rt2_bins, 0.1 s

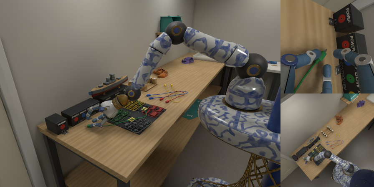R 658 353 37, 66 48 -58, 74 -55 39, 30, tips 0 -23 147, 19 11 147, -20 11 146. Base. Camera 51 842 514, 50 -76 -41, -84 -55 0

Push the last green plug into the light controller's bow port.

0 129 129 123 128 129 127 208 128 130 128 125 127 128 130 127 128 128 128 128
